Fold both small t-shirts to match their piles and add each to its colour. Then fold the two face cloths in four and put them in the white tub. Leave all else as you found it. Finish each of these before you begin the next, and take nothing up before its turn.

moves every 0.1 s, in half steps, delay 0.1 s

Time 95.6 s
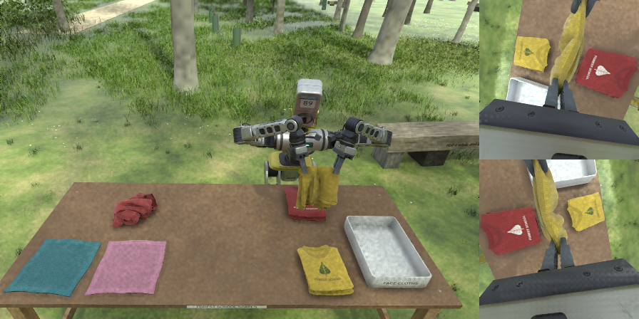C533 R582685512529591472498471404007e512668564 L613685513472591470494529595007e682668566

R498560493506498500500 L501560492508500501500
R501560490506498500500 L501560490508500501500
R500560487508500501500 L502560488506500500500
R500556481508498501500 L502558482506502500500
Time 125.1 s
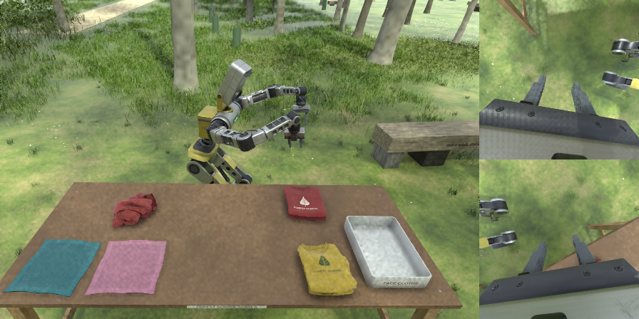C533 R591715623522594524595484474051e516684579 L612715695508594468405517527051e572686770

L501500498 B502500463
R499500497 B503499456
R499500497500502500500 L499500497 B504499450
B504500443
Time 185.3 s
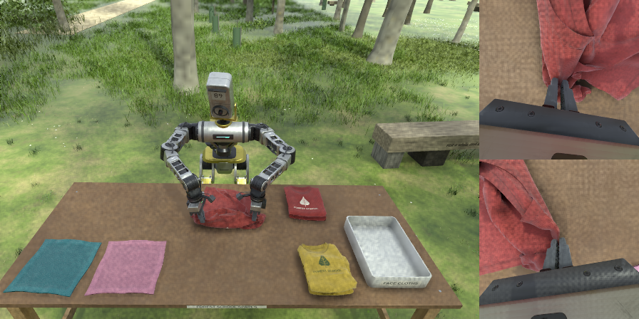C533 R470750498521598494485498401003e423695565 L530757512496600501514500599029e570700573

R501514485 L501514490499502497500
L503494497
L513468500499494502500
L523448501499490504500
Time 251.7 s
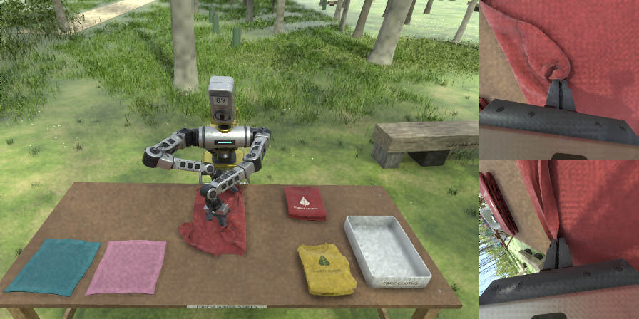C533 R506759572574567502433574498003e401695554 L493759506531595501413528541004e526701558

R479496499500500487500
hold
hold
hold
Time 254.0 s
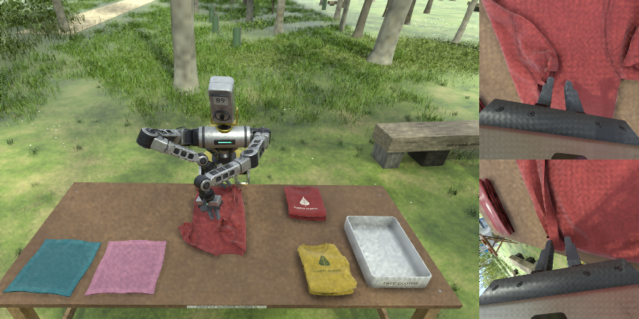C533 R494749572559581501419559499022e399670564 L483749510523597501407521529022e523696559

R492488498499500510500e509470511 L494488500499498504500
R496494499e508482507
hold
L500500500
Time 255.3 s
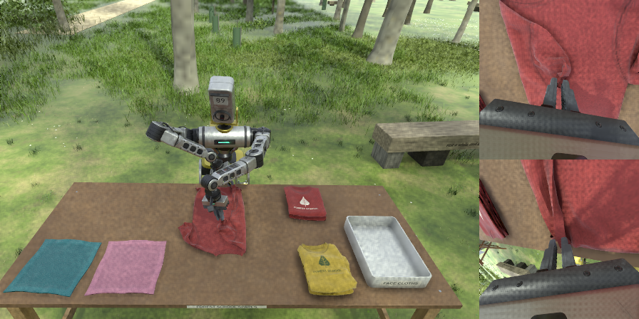C533 R502748573549587501413549498010e416663561 L492748505520598500406520529010e531695557

R541518503500500513500 L545508483
R537526504500500513500e572498492 L540520488
R529532501499500510503 L530532491500500500503
R515534499499500508500 L516538497
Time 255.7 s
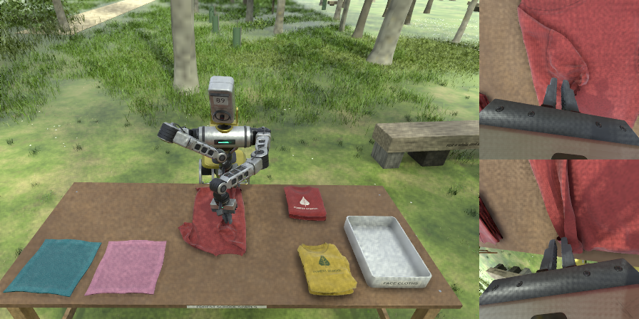C533 R510753574541591501409541498011e431663559 L501751501520598500406519529011e537697556

R501532498500500506495 L498536499500500500495
R484522499 L477524505
R471512499 L461512510
R462504500 L451506513
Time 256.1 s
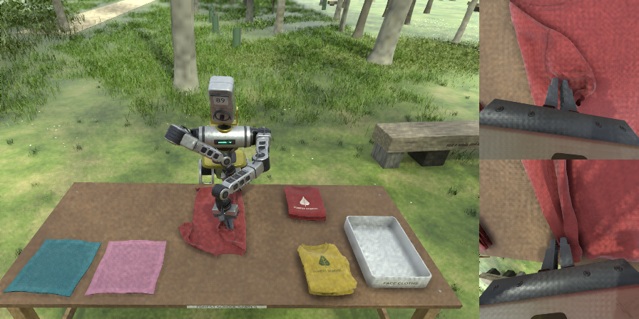C533 R508759573537593501407537498006e432664558 L498757502520598500406519529007e534699556

R458502499 L449504513
R458502499 L451502513
R458502499 L451502513
R458502499e463492509 L452500512
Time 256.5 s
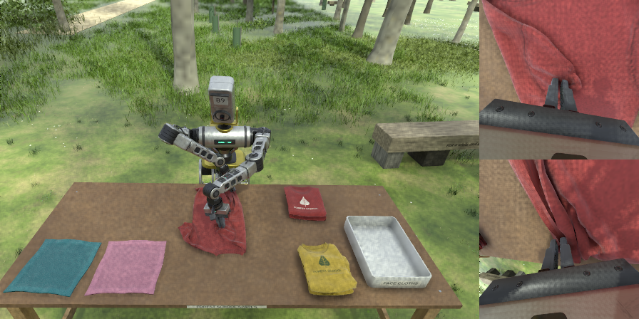C533 R500759573537593501407537498006e424664559 L487758505520598500406519529007e525700558

R460500500 L453500510
R466500500 L461498508
R477500499 L473500506
R490500499 L489500503
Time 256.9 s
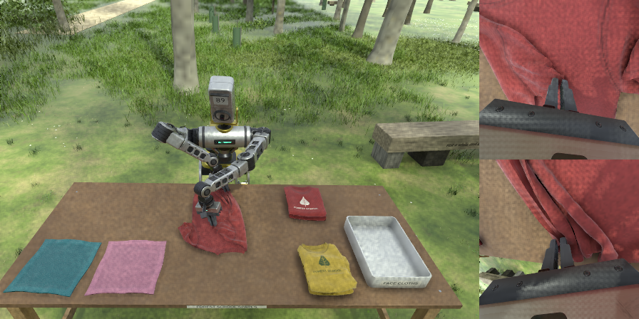C533 R493759573537593501407538498006e417663561 L479758507520598500406519529007e516701561

L496500501
hold
hold
R482484498500500506503 L501484503501498503503
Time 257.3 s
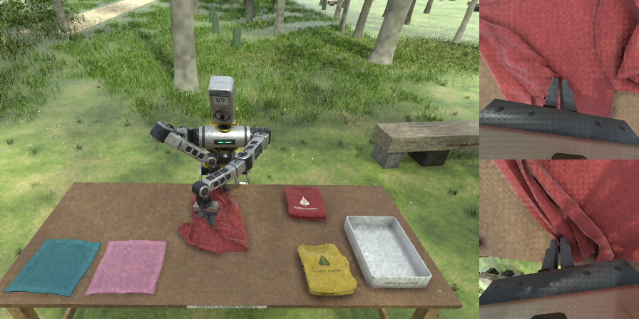C533 R492759573537593501407537498006e417663561 L479758507520598500406519529007e515701561

R459468497498502512506 L501468504500496506506
R437452494498502518500 L501456509498492512500
R419448490499500523510 L502452513498490514504
R405456488500500525500 L509460518498490514500
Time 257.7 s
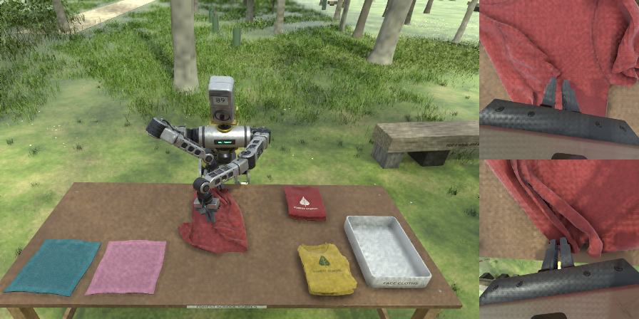C533 R482751572528596500404528499016e405658568 L479751509514599501404514525016e524696558

R397470485500502525503 L517472520498490512503
R396480478500504525500 L529482520500492513500
R395486474501506523503e421532541 L539486521501492511503
R395490466501508521500e416560531 L546488526501490509500
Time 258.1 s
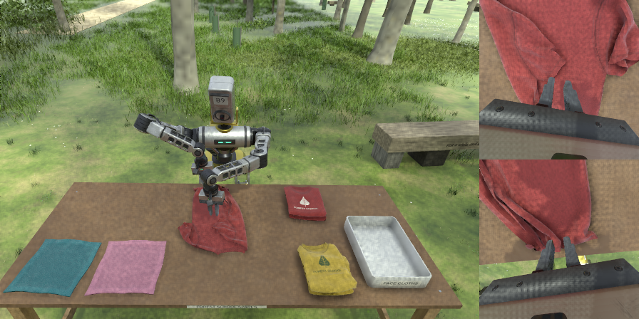C533 R458745568509600500400509501023e388661579 L485745513504600500402504518023e540693556

R401492457501510517505e421574529 L543492535501490509505
R422496436500514513500e448556519 L529494554500490506500
R443498416499518508503e476538503 L512498573501490503504
R463500401499518504500 L502500585500490500500
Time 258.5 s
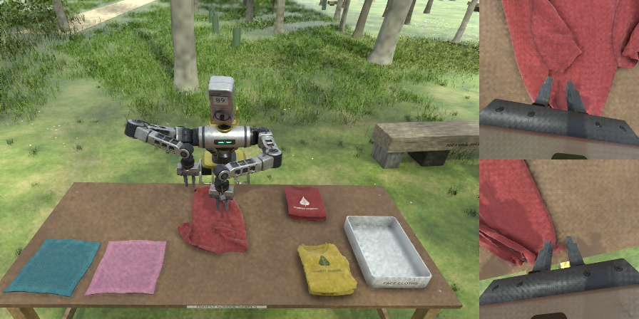C533 R441744555501600500401501510031e376674583 L491743524500600500400500510032e555693557

R477500396499518502503 L499502592501490498500
R487500393499520502500 L497500598503492499500
R491500392497520501500 L495500597503492499500
R497502394497520501500 L487502597502494501500
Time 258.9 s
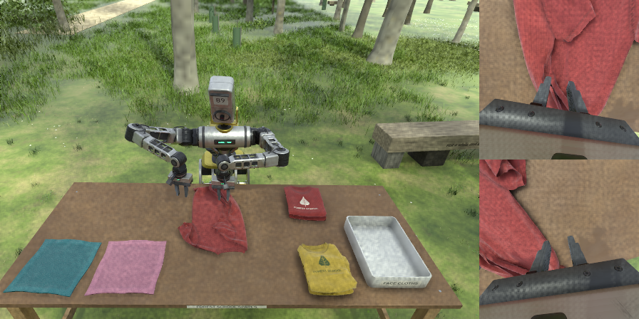C533 R438743534500600501403500524034e381675576 L491743544500600500400500503032e562692559

R503504396498522499500e549496453 L480504594500494500503e491488501
R511508403498524499500 L459510586500494500500e462486494
R516512413497522501500 L438518574503496499500
R519516430497518501500 L419524560503498499500
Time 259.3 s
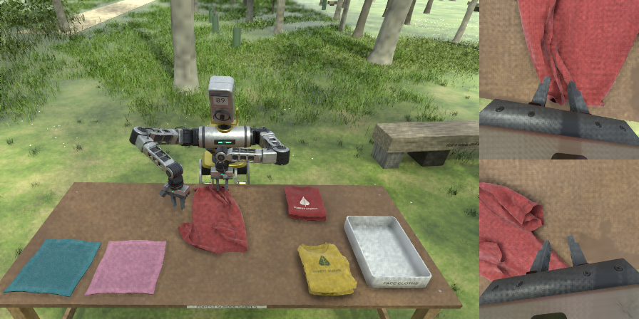C533 R439744516500600501407500538034e392675566 L485745561500600499400500499035e555690558

R519518449498516499500 L410526548502498501500
R519524468498512499500 L407530535
R519530481498510499500 L410534523
R513526492 L427530512
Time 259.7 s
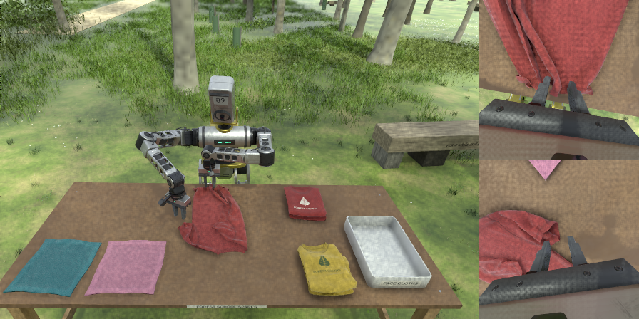C533 R442749506500600500412500547034e398678560 L466751570501600501400501498035e534692557

R509518499500502500500 L448520504
R506510500 L474510502
R503504499 L492504499
hold
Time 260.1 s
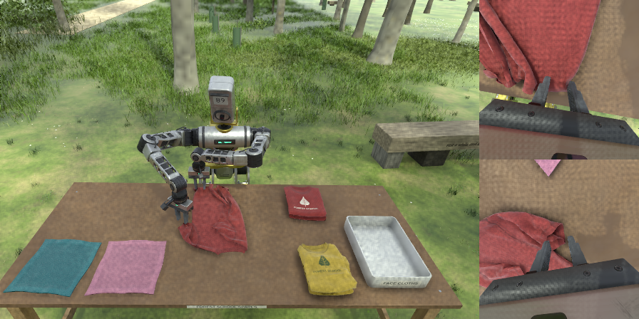C533 R444752506500600500412500548034e399679559 L457755571501600501400501498035e527694558

hold
L513488500498500499496
L527478501497500501491
L544472500
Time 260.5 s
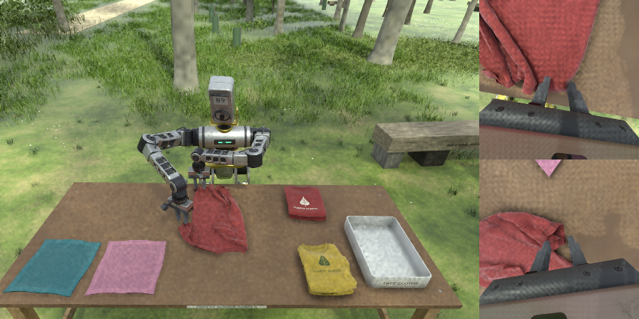C533 R444752505500600500412500548034e399679559 L459753571500600500400500498026e530692557

L555472499500498500494
L564480498
L568494497500500500494
L570502498
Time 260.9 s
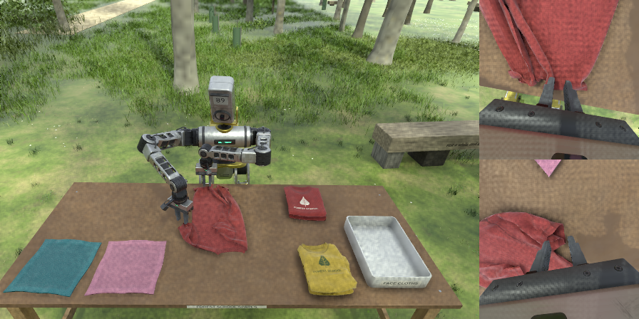C533 R444752505500600500412500548034e399679559 L472749571499600499400499498014e543690557

L570504498501500498496
L570506498501500498500
L568514497
L556530497
